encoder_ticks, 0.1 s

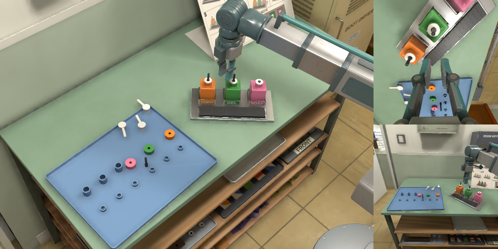R joints -16 98 93 93 0 -98 -73, 663 181 166, 0 1 -100, -100 1 0, 17. Torso joints 612. Base. Camera -8 992 1184, 46 -44 -77, -68 -73 1
1863,3165,93,93,2053,929,1215,17,612,0,0,2048

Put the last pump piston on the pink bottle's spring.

1801,3148,102,102,2054,946,1277,17,612,0,0,2048
